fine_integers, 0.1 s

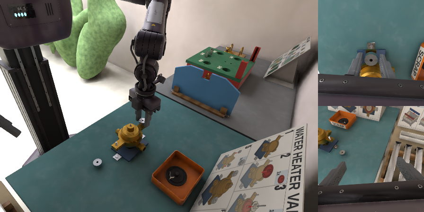R 385 -271 193, 74 30 -60, 42 -91 5, 110. L 492 119 88, -1 0 -100, 99 -10 -1, 35. Base. Camera 799 -279 548, -42 68 -61, 80 59 11
38528,-27061,19319,-26223,-6119,-13204,11000,49191,11859,8795,-23335,-21017,101,3507,0,0,0

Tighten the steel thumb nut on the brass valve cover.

38527,-27021,19358,-26231,-6136,-13207,11000,49178,11866,8832,-17785,-25885,100,3507,-3,1,-1
